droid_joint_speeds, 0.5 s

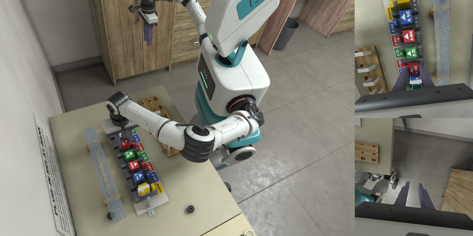R joints 150 79 -123 115 -69 110 22, 334 -390 192, 0 0 -100, 25 -97 0, 31. L joints 117 29 -117 87 -65 79 -25, 506 158 93, 0 -1 -100, 97 26 0, 34. Torso joints 218. Base. Camera 478 678 952, -20 -57 -80, -97 21 10

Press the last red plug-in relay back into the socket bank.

[0.00, 0.00, 0.00, -0.01, 0.00, 0.00, 0.00, 0.76, -0.02, -0.02, -0.08, 0.02, 0.00, -0.09, 0.00, 0.81, 0.000, 0.000, 0.000, 0.000]
